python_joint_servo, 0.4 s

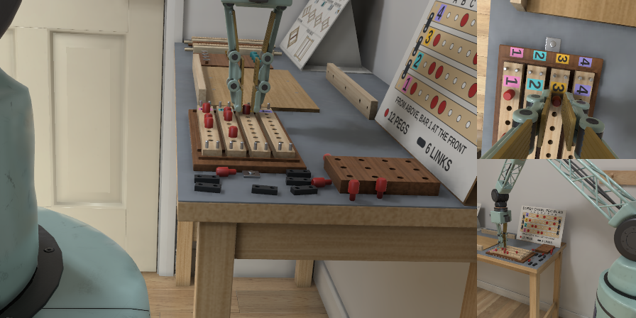R joints 20 51 86 0 43 -19, 863 -296 56, 0 0 -100, -1 -100 0, 18. Torso joints 105. Camera -285 -147 327, 94 -12 -32, -10 -99 6
arm.servo_j([0.341, 0.887, 1.507, -0.001, 0.751, -0.333])
arm.gripper.move(0.018)
torso.move(0.105)

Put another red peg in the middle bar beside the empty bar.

arm.servo_j([0.342, 0.883, 1.506, -0.001, 0.755, -0.333])
arm.gripper.move(0.024)
